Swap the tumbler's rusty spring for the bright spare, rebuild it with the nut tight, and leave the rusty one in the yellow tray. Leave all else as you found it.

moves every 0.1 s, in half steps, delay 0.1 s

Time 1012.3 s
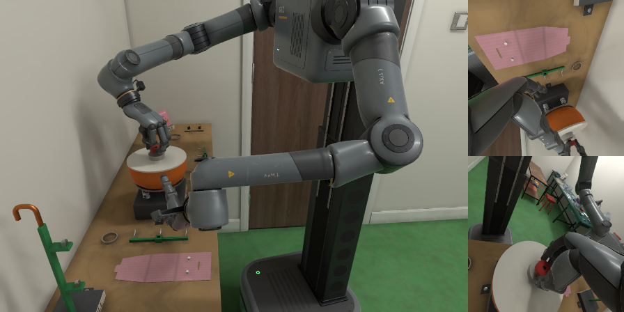C526 R447591451500600500586500448030t516520624i525568624m506565625r487540567e472525530 L462605405445491583502401490096t517513622i529394623m506393624r482393621e577557377

R498500501500596500500t501511498i500497499m500496498r500500499
R499502504499602502500t502521495i499493498m500492496r500500497
R499502504498598501500t503527492i499488496m500487494
R501502502498594499500r500500497e526514567
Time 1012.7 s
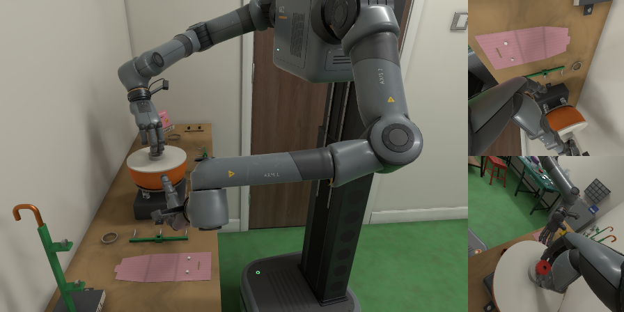C526 R447591451499600501535501406026t516524623i525567624m506565625r487540565e474525548 L462605405445491583502401490096t517513622i529394623m506393624r482393621e577557377

R504500501498594499500i499486496m500485494r500500497e542554552
R504500499498594499500t504524493r500500497e549576533
R504500499498598499500r500500497
R504500499500602500500
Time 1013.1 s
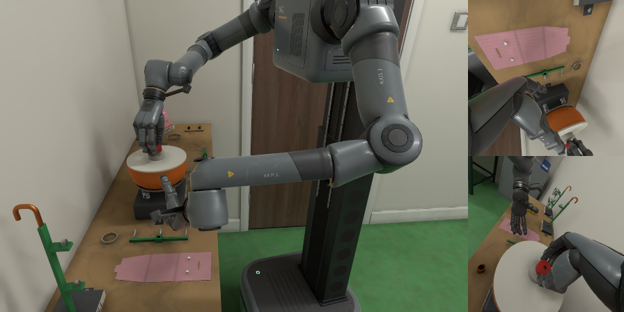C526 R446591452501600501466501406025t515524623i525567624m506565624r487540561e481533559 L462605405445491583501401490096t517513622i529394623m506393624r482393621e577557377

R504500499499606502500m500486494r500501497
R504500499499612502500
R504500499502614501500
R503500497502614501500t505525493r500501499e523550403
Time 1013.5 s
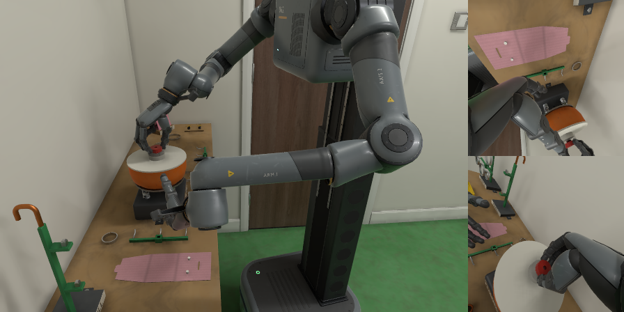C526 R447592452501600500409500458025t515524623i525567624m506565625r487541558e490549553 L462605405445491583501401490096t517513622i529394623m506393624r482393621e577557377

R503500497502614501500
R503498497502606501500
R503498497502568501500
hold
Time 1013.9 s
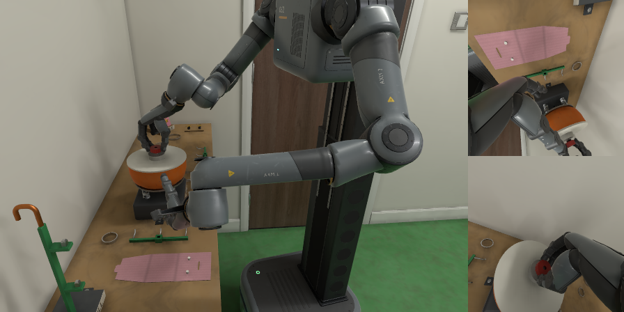C526 R447592452500600500406501533025t515524623i525567624m506565624r487542557e496558532 L462605405445491583502401490096t517513622i529394623m506393624r482393621e577557377

R503498497
hold
Rt504519495i499490497m500489496r500501499
Rt501506499i500497499m500496499r500500499
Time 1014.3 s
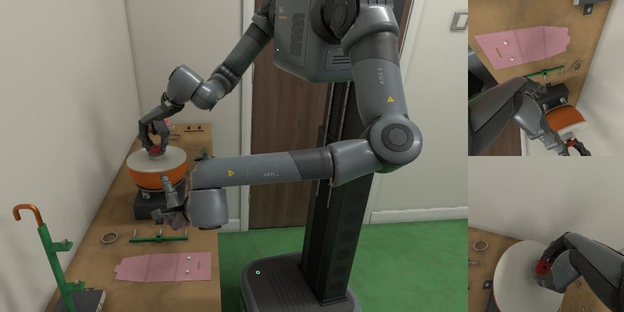C526 R447592452500600500407500538025t515524623i525567624m506565624r487542557e496559528 L462605405445491583501401490096t517513622i529394623m506393624r482393621e577557377

R503500497500494500500t500499500i500501500m500501500r500499500
R503500497500480500500t500499500i500501500r500499501e491492520
R501500496500464500500t500498500i500501500m500501500
R501500498500432500500t500497500i500501500m500501500
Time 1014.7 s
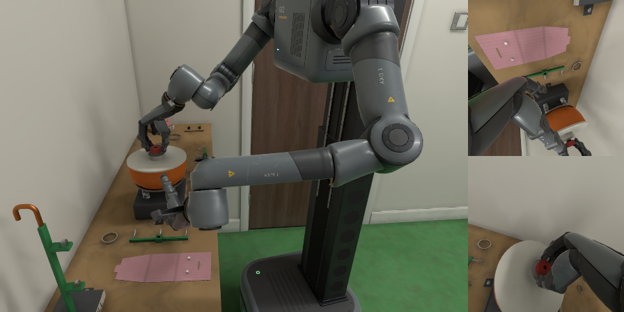C526 R447592452500600500404500529029t515523623i526569625m506567625r487542557e496558530 L462605405445491583502401490096t517513622i529394623m506393624r482393621e577557377

R502500499500402500500t500494500i500505500m500506499r500500501
R502500501500388500500t501496500m500508499r500499505e474458601
R501500502500386500500m500507499r500499505
R499498502500386500500t501500500i500502500m500503500r500499506
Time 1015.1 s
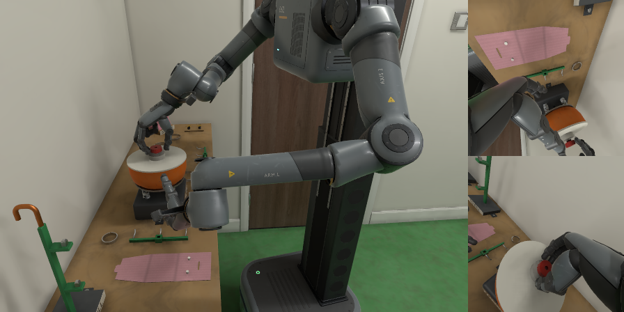C526 R447592451500600501409500458040t516518623i526574625m506574624r487541560e491553547 L463605405445491583502401490096t517513622i529394623m506393624r482393621e577557377

R500498500498388499500r500500505
R498498499498394499500m500499500
R496498501498402499500r500500502
R496498501498406499500
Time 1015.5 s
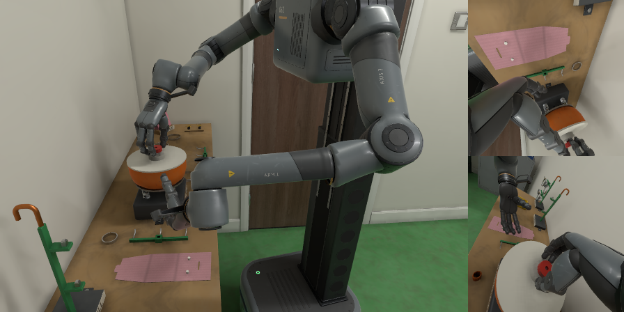C526 R447592452499600501467501405041t516518623i526575625m506576624r487541566e484538559 L462605405445491583502401490096t517513622i529394623m506393624r482393621e577557377

R496498501501410498500
R498498499501408498500
R499498498501400498500
R501498496501392498500
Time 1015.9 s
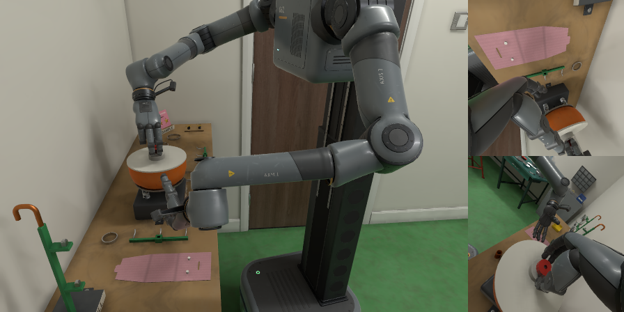C526 R447592452499600500535501406041t516518623i526575625m506575624r487540567e476527553 L462605405445491583502401490096t517513622i529394623m506393624r482393621e577557377

R501496496501388498500
R502496499501392498500
R502496499501432498500
R504498499502474499500
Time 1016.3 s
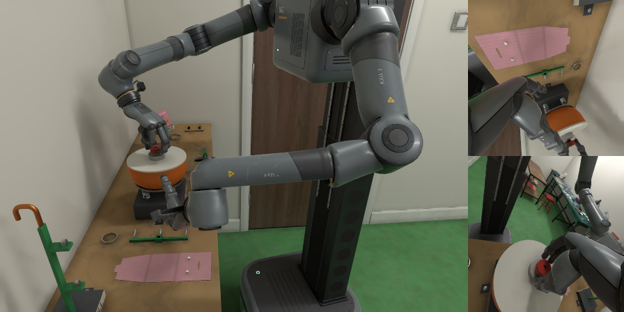C526 R447591451500600499590499456041t516518623i526575625m506575624r487540567e472526531 L462605405445491583501401490096t517513622i529394623m506393624r482393621e577557377

R501498502
hold
R499500502t500503500i500497500m500498500
Rt500505500i500495500m500496500
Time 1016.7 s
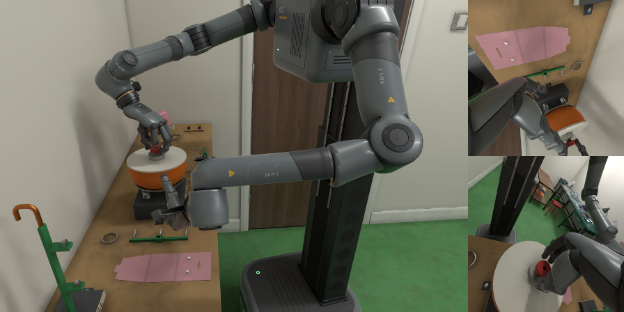C526 R447591451500600500592500461041t516518623i526575625m506575624r487540567e472525527 L462605405445491583502401490096t517513622i529394623m506393624r482393621e577557377

R501500498500502500500m500496500
Rt500504500i500495500m500496500
R501500502500504500500t500499500i500495500m500496500
R501500502500506500500i500495500m500496500
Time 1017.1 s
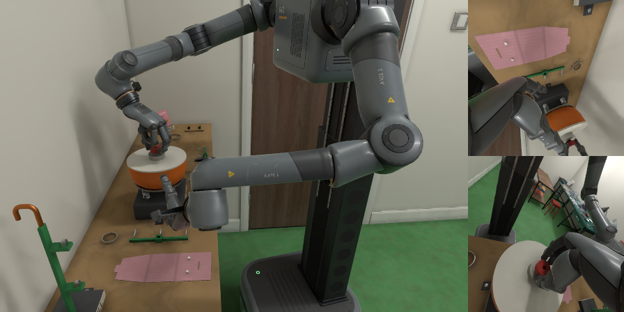C526 R447591451500600500592500460031t516522624i526569625m506570624r487540567e472525528 L462605405445491583502401490096t517513622i529394623m506393624r482393621e577557377

R502500501500510500500i500500499m500496500
R500500500500522500500i500501500m500496500
R500500500500540500500m500496500e501500544
R499500502500570500500m500496500
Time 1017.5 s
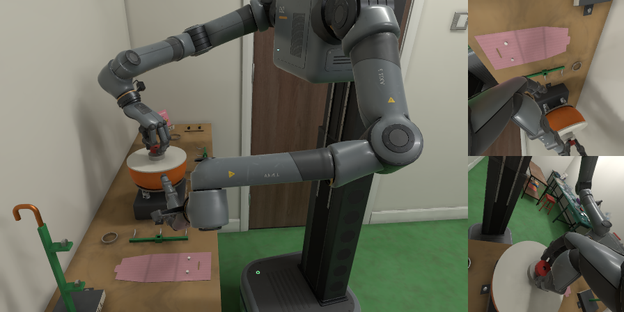C526 R447591451500600500585500448030t516520623i525568625m506566624r487540567e472526531 L462605405445491583502401490096t517513622i529394623m506393624r482393621e577557377

R499500504500596500500t501507499i500498499m500499499
R501500504500604500500t502516497i499493498m500495497r500500498
R501502504500600500500t503525494i499489497m500489495r500500497
R502502501498596499500t503524493i499488497m500487495e530520568
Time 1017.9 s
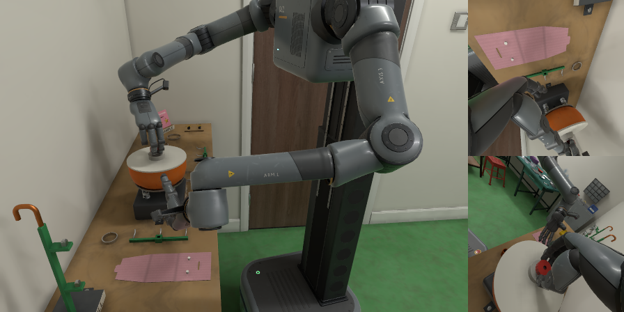C526 R447591452500600501534501406027t516524623i525568624m506566624r487540565e475527548 L462605405445491583502401490096t517513622i529394623m506393624r482393621e577557378

R504500499498594501500t503524493i499487497m500485495r500500497e538542551
R504500499498596501500r500500497
R502500499498600499500t504524493
R502500499500602500500t505524493m500486494r500500497
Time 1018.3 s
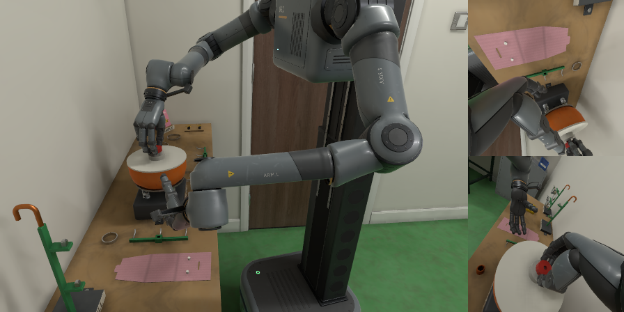C526 R447591452500600500464500407025t515525623i525567624m506566625r487540562e482534559 L462605405445491583501401490096t517513622i529394623m506393624r482393621e577557378

R502500499500608500500
R502500499500612500500
R502500499502612501500r500501498
R502500499502614501500e521548402
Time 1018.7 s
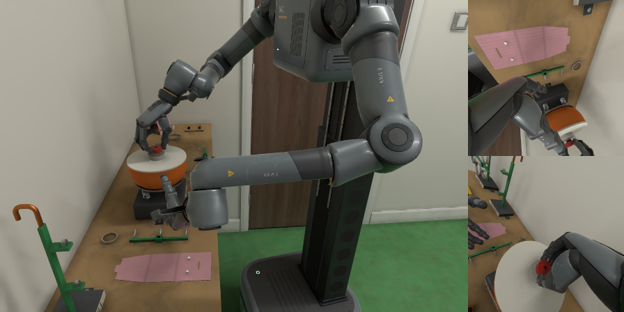C526 R447592452501600499408501460025t515524623i525567625m506565625r487540559e490550552 L462605405445491583501401490096t517513622i529394623m506393624r482393621e577557378

R502500499502614501500
R502500499502604501500r500501499
R502500499504562501500
hold
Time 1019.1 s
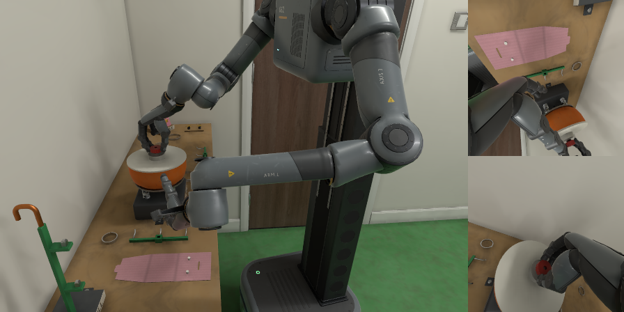C526 R447592452500600499406501535025t515524623i525567625m506565625r487542557e496558531 L462605405445491583502401490096t517513622i529394623m506393624r482393621e577557377

hold
Rt505523493m500487495r500501499
R502500499500498500500t502511498i500494499m500494498
R503500497500494500500t499500500i500500501m500500501r500499500
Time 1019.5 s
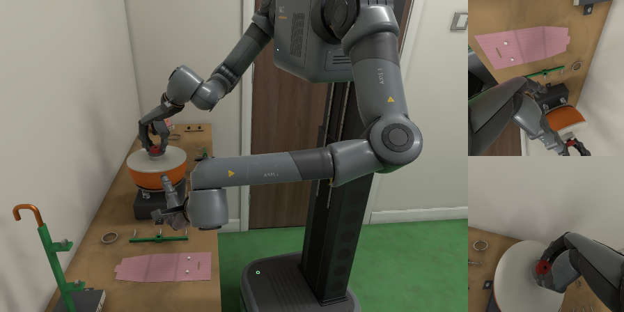C526 R447592452500600500407500538025t516524623i525567625m506565625r486543557e496559528 L462605405445491583501401490096t517513622i529394623m506393624r482393621e577557377

R502500499500482500500t499499500i500501500m500501500r500499501
R501500498500464500500t500498499i500501499m500501499
R501502498500430500500t500498500i500501499m500501499e479480571
R501500498500400500500t500497500i500503500m500502500
